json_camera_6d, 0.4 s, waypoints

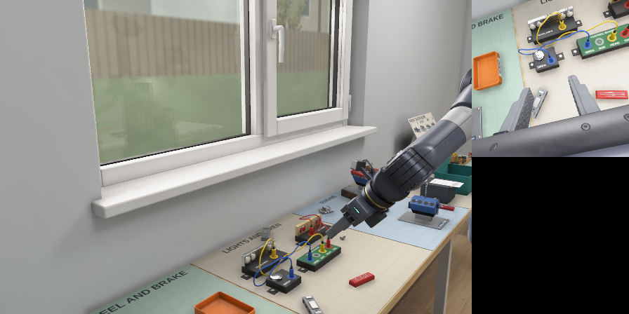R 241 169 926, -47 64 61, 68 -19 71, 50. Base. Camera 1327, -2 -98 -22
{"arm": {"position": [0.241, 0.169, 0.926], "rotation": [-0.566, -0.748, 0.347, 0.680, -0.186, 0.709], "gripper": 0.050}, "base": [0.000, 0.000, 0.000]}

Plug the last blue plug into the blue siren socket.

{"done": true}
